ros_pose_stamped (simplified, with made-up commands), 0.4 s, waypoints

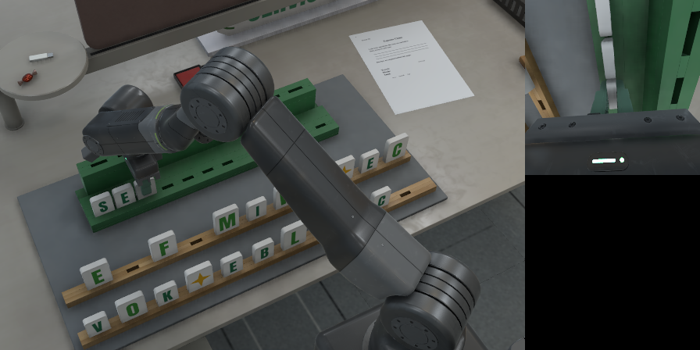R 626 272 68, 0 0 -100, 100 2 0, 11. Base. Camera -279 451 1223, 56 -28 -78, -45 -89 0
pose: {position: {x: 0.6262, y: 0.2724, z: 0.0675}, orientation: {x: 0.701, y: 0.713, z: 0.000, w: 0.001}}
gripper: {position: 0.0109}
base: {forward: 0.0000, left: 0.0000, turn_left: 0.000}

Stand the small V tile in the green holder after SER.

pose: {position: {x: 0.6260, y: 0.2726, z: 0.0683}, orientation: {x: 0.701, y: 0.713, z: 0.000, w: 0.000}}
gripper: {position: 0.0367}
base: {forward: 0.0000, left: 0.0001, turn_left: 0.000}
